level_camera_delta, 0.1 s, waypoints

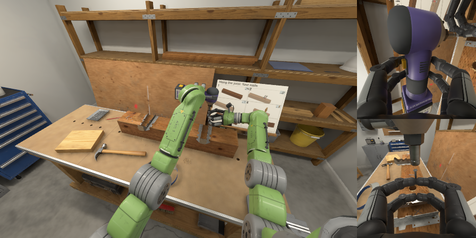R 176 450 585, -87 26 41, 42 0 91, 0, tips 18 -8 131, 18 7 130, -18 6 131, -18 -7 131. L 113 310 605, 27 39 88, -12 92 -37, 46, tips 18 36 146, 18 -26 146, -18 -26 146, -18 30 146. Base. Camera 701, 0 62 78, 100 0 0

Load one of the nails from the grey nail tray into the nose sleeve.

R500496500499500500501t500502499i500496498m500497499r500503498 L499496498499500500486t500472492i499535484m499535486r499456476 B500499500
